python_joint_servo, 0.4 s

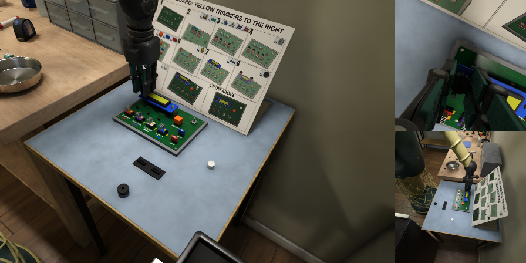R joints 138 -16 5 96 14 -40 159, 769 -35 71, 0 1 -100, 43 -90 -1, 21. Torso joints 555. Base. Camera 474 -585 494, 50 52 -70, 77 -63 9
arm.servo_j([2.400, -0.280, 0.090, 1.680, 0.238, -0.698, 2.768])
arm.gripper.move(0.021)
torso.move(0.555)
base.move(0.000, 0.000, 0.000)

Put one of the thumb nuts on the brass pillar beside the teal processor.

arm.servo_j([2.400, -0.282, 0.087, 1.680, 0.245, -0.699, 2.777])
arm.gripper.move(0.036)
